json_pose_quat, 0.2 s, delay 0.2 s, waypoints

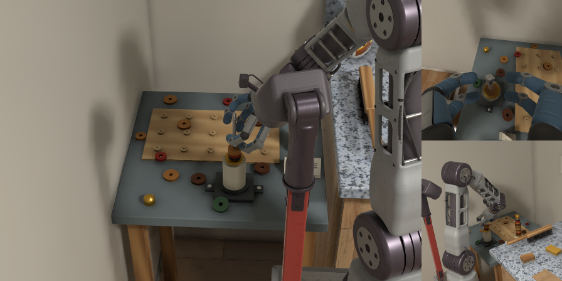R 616 314 152, -10 67 -74, 99 16 1, 43, tips 19 -30 131, 18 30 131, -18 29 131, -18 -29 131. Camera -563 249 1118, 77 7 -64, 8 -100 -2
{"arm": {"position": [0.616, 0.314, 0.152], "rotation": [0.273, -0.603, -0.712, -0.237], "gripper": 0.043, "thumb": [0.019, -0.030, 0.131], "index": [0.018, 0.030, 0.131], "middle": [-0.018, 0.029, 0.131], "ring": [-0.018, -0.029, 0.131]}}

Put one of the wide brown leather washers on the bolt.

{"arm": {"position": [0.636, 0.283, 0.137], "rotation": [0.278, -0.598, -0.713, -0.238], "gripper": 0.046, "thumb": [0.019, -0.031, 0.131], "index": [0.018, 0.031, 0.131], "middle": [-0.018, 0.032, 0.131], "ring": [-0.018, -0.031, 0.131]}}
